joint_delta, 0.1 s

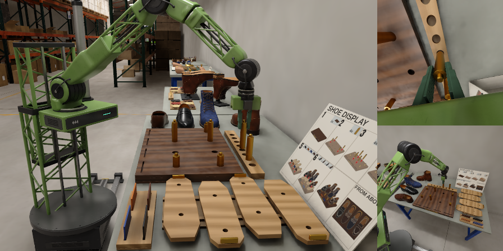R joints -10 50 82 0 49 -117, 977 168 117, 0 0 -100, 80 60 0, 24. Torso joints 595. Base. Camera 1383 -893 467, -51 81 -29, 84 54 1

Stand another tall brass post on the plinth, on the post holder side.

R507479513500509493492 B500500500
